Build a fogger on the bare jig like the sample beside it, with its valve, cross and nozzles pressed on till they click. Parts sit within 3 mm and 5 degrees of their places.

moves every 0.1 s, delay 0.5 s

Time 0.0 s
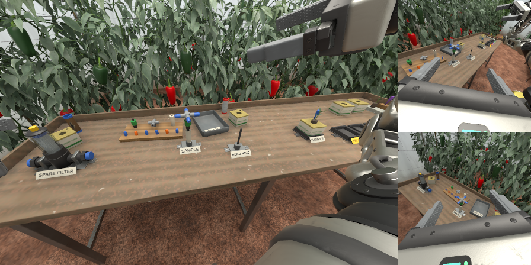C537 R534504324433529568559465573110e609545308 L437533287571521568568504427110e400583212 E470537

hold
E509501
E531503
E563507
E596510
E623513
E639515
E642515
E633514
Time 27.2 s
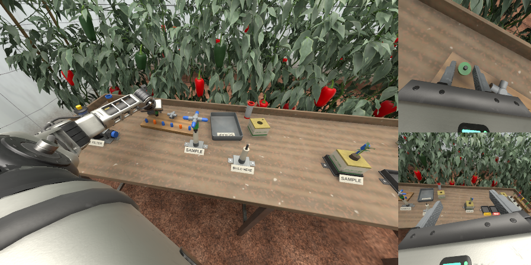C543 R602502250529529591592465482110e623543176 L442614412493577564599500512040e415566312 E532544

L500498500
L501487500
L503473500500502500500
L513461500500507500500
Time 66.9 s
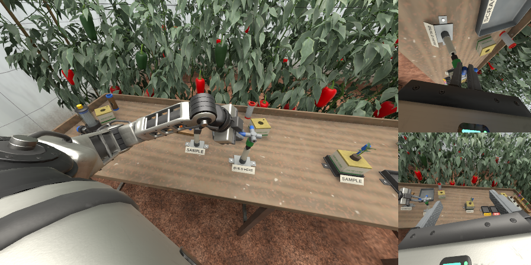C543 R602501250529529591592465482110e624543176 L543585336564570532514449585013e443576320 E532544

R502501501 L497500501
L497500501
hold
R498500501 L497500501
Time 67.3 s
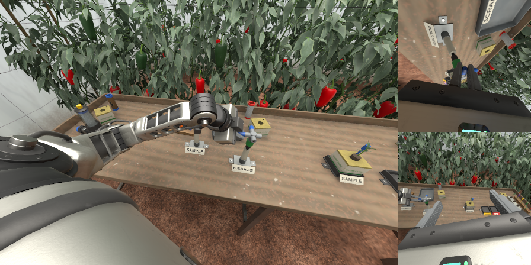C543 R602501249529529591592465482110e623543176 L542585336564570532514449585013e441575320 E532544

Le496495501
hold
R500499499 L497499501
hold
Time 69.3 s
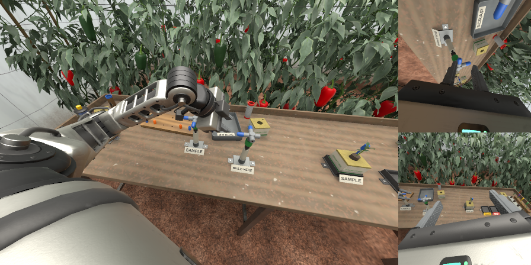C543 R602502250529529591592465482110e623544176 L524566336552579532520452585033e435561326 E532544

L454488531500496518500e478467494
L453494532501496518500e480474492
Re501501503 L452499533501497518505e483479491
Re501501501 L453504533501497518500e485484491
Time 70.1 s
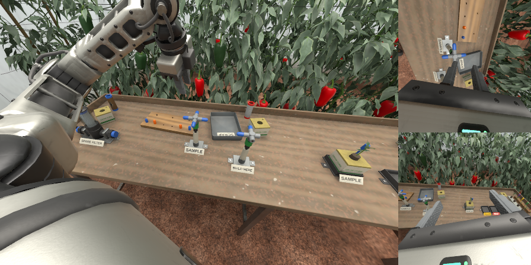C543 R602502250529529591592465482110e623544177 L486551360501593537534465587038e422532327 E532544

L460528527502496518500
L463532525502497518500
L466535524501497517500
L470539521501497517500
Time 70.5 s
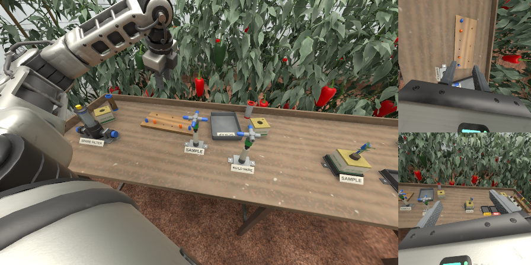C543 R602502250529529591592465482110e623543177 L468554372477590537537473589038e418530324 E532544

L473541519502497517500
L476543517502497517500
L478545515501497517500
L481547513501497517500e522517510
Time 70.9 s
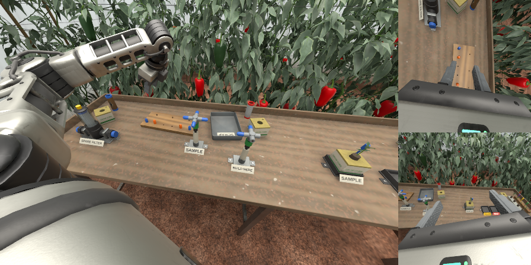C543 R602502250529529591592465482110e623543177 L451567383452580536539483591038e418534324 E532544

L485547511501498516500
L490539508501498513500
L494530504501499509500
L497517502501500505500
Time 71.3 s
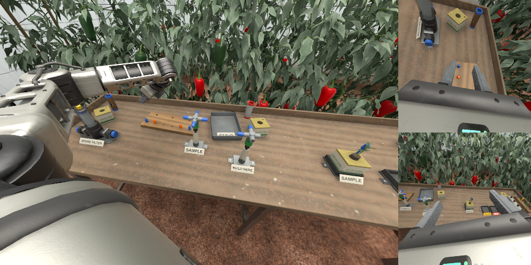C543 R602502250529529591592465482110e623543177 L437587392429562533537493593038e423540326 E532544

hold
L501501500500500500500
hold
hold
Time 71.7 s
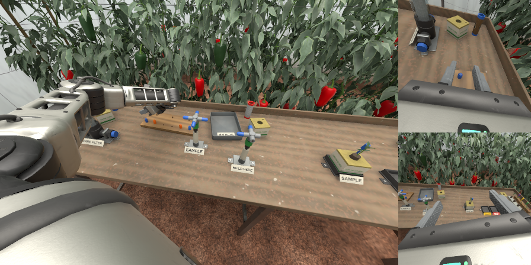C544 R602502250529529591592465482110e623543177 L431604395417547531534499594038e433548330 E532544

hold
hold
L497510500500500500494
L495520501500500500490
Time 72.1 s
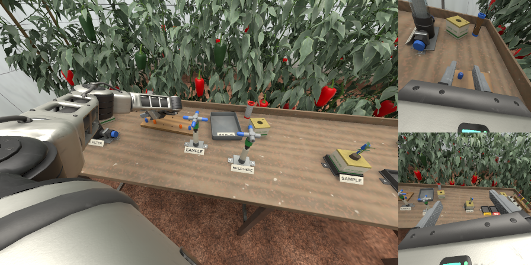C543 R602502250529529591592465482110e623543177 L431605395416545531535500594038e434549330 E532544

L495523501
L496519501
L497514500
L499509500
L500505500
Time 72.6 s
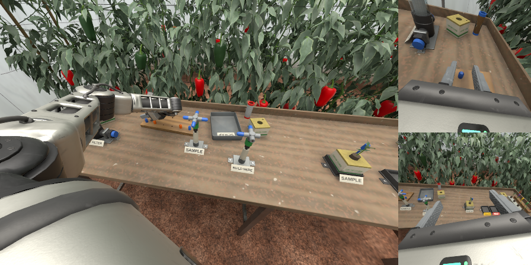C543 R602502250529529591592465482110e623543177 L430609395416545531534500594028e435551330 E532544

hold
hold
L500500500500500500472
hold
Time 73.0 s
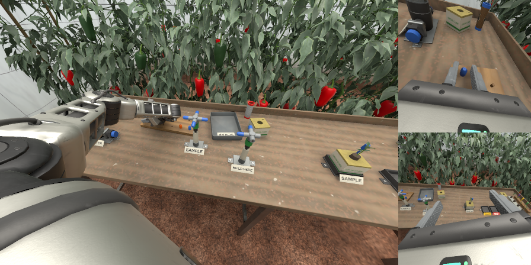C543 R602502250529529591592465482110e623543177 L429616396416545531535500594028e437554330 E532544

hold
hold
L501497500
L501486500
L501473499498501501500
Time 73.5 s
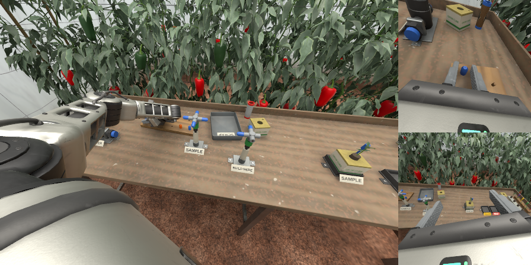C543 R602502250529529591592465482110e623543177 L429616396416545531535500594014e437555330 E532544

L505461497494506503500
L509452496491510505500
L512449494489512507500e483471498
L514450493488512508500e487470498
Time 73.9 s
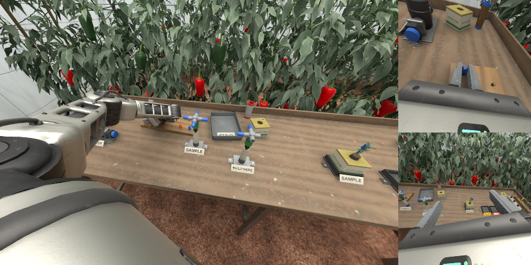C544 R602502250529529591592465482110e623543177 L429612396416545531535500594013e436553330 E532544

L516451492488512507500e491472499
L518452491488512507500e493471499
Re499499496 L520454489488513507500e496468500
L522455488488513507500e500470499
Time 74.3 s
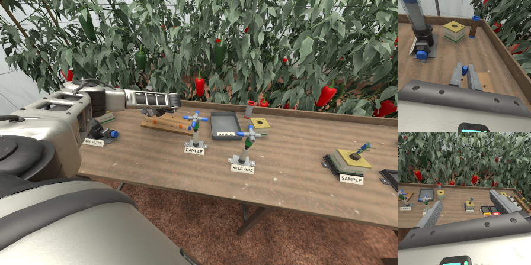C543 R602502250529529591592465482110e623543177 L433595394418544537546513588013e428543329 E532544

L525456487488512507500e502474499
L528458486488512507500e508471500
L531461485488513507500e512463499
L532463483489513507500e517459498
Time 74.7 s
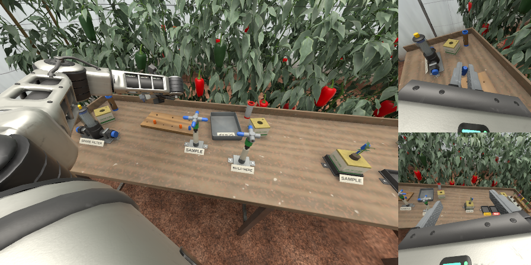C543 R602502250529529591592465482110e623543176 L442571389422543545561536571013e425530328 E532544

L534465482489512507500e521458496
L536468481488512507500e523463495
L539472480488512507500e525468495
L540475479488513507500e527470494
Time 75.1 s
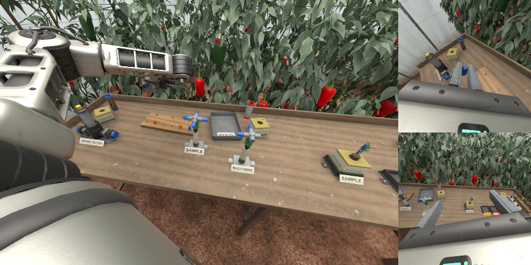C544 R602502250529529591592465482110e623543176 L454554383427544553568554550013e428517328 E532544

L542478478488513507500e529473493
L543482477488513507500e531476492
L545486477488512507500e535473488
L546488476488512506500e538472485
